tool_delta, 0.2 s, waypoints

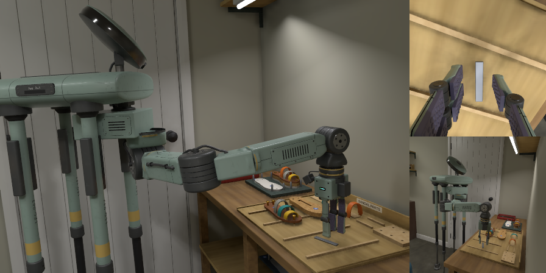R 327 404 899, 0 100 -1, -79 0 -62, 38. Base. Camera 1259, -1 15 99, 100 6 0

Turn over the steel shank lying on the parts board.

R509502522500499501484 B500500500
